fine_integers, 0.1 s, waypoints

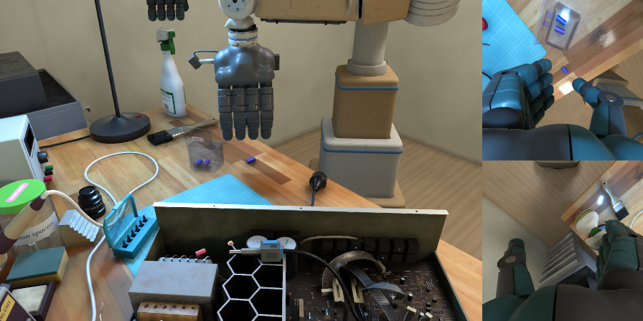R 615 63 313, 0 0 -100, 0 100 0, 156, tips 0 -96 181, 43 93 184, 14 93 184, -14 93 184, -43 93 184. L 337 486 113, 1 -4 -100, 16 -99 5, 39, tips 0 34 180, 43 -31 184, 14 -31 184, -14 -31 184, -43 -31 184. Camera 217 1244 449, 16 -86 -49, -99 -15 -4
61462,6315,31324,-14,-31387,38,15640,0,-9582,18063,4273,9285,18368,1424,9285,18368,-1424,9285,18368,-4273,9285,18368,33721,48637,11321,30862,2539,151,3947,0,3410,18016,4273,-3117,18360,1425,-3117,18360,-1424,-3117,18360,-4273,-3117,18360

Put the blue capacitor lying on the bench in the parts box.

61437,6309,31353,-6,-31404,21,15640,0,-9581,18064,4273,9284,18368,1425,9284,18368,-1424,9284,18368,-4273,9284,18368,31942,48762,9719,30383,-5708,-37,3957,0,3386,18042,4273,-3164,18402,1424,-3164,18402,-1424,-3164,18402,-4273,-3164,18402
